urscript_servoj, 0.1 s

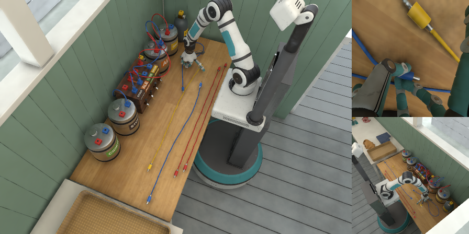R joints 31 41 114 0 26 -101, 464 -241 16, 0 0 -100, 34 94 0, 21, tips 0 -12 145, 112 -36 129, -17 8 132, -26 -2 142, -102 -33 138. Torso joints 667. Base. Camera 66 958 1395, 20 -47 -86, -92 -38 0
servoj([0.5381, 0.7103, 1.9841, -0.0016, 0.4493, -1.7556])
rq_move(221)
set_thumb([0.000, -0.012, 0.145])
set_index([0.112, -0.036, 0.129])
set_middle([-0.017, 0.008, 0.132])
set_ring([-0.026, -0.002, 0.142])
set_little([-0.102, -0.033, 0.138])
set_torso([0.667])
set_base([0.000, 0.000, 0.0000])

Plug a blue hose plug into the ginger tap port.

servoj([0.5385, 0.7101, 1.9843, -0.0001, 0.4495, -1.7578])
rq_move(223)
set_thumb([0.000, -0.013, 0.145])
set_index([0.112, -0.036, 0.130])
set_middle([-0.015, 0.008, 0.133])
set_ring([-0.025, 0.000, 0.142])
set_little([-0.104, -0.033, 0.138])
